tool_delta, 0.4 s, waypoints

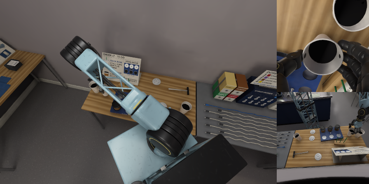R -345 1039 710, -1 100 0, -8 0 100, 77, tips 0 -51 176, 30 41 178, 0 49 178, -30 41 177. Base. Camera 1176, 0 84 54, 100 0 0

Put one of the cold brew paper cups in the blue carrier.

R499500484500499500485t500504499i500500500m500492499r500500500 B501500500
